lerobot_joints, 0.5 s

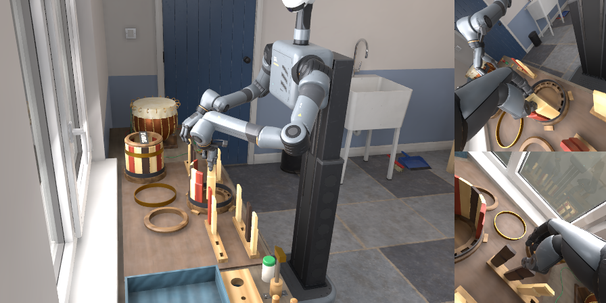R joints -7 46 -29 124 16 -58 33, 468 -219 229, 0 1 -100, 97 22 1, 26, tips 17 26 123, 25 68 124, 6 68 124, -13 40 66. L joints 28 47 -43 107 88 -77 -67, 443 100 238, -1 -2 -100, 40 92 -2, 5, tips 17 -35 123, 24 -57 125, 6 -56 124, -13 -42 57. Torso joints 837. Base. Camera 793 1619 980, -24 -89 -40, -97 25 3
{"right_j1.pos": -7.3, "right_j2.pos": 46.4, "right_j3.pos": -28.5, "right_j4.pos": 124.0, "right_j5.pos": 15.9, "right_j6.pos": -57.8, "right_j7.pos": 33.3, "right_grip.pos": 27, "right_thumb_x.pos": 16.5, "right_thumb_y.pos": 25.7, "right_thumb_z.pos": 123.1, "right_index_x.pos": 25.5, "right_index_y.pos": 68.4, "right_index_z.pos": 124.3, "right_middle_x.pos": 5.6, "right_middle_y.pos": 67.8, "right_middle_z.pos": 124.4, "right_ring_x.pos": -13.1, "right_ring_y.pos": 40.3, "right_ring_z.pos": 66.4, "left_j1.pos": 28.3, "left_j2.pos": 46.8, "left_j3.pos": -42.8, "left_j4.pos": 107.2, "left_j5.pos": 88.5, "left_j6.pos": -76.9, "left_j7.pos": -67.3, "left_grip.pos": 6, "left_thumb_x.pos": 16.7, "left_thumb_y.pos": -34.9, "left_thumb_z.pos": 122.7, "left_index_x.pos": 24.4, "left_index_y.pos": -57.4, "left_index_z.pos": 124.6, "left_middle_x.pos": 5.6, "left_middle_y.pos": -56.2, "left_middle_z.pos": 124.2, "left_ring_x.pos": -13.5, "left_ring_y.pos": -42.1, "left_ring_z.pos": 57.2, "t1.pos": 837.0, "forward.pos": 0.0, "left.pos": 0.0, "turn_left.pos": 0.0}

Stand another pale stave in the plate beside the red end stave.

{"right_j1.pos": -16.0, "right_j2.pos": 49.5, "right_j3.pos": -18.0, "right_j4.pos": 118.9, "right_j5.pos": 17.5, "right_j6.pos": -52.0, "right_j7.pos": 37.4, "right_grip.pos": 27, "right_thumb_x.pos": 16.6, "right_thumb_y.pos": 25.1, "right_thumb_z.pos": 123.1, "right_index_x.pos": 25.4, "right_index_y.pos": 68.3, "right_index_z.pos": 124.3, "right_middle_x.pos": 5.6, "right_middle_y.pos": 67.9, "right_middle_z.pos": 124.4, "right_ring_x.pos": -13.3, "right_ring_y.pos": 40.1, "right_ring_z.pos": 66.3, "left_j1.pos": 31.4, "left_j2.pos": 43.5, "left_j3.pos": -44.7, "left_j4.pos": 103.6, "left_j5.pos": 88.5, "left_j6.pos": -78.7, "left_j7.pos": -69.2, "left_grip.pos": 0, "left_thumb_x.pos": 21.8, "left_thumb_y.pos": -68.1, "left_thumb_z.pos": 106.1, "left_index_x.pos": 22.4, "left_index_y.pos": -37.5, "left_index_z.pos": 115.5, "left_middle_x.pos": 5.6, "left_middle_y.pos": -39.2, "left_middle_z.pos": 114.9, "left_ring_x.pos": -13.2, "left_ring_y.pos": -41.3, "left_ring_z.pos": 57.6, "t1.pos": 836.6, "forward.pos": 0.0, "left.pos": 0.0, "turn_left.pos": 0.0}
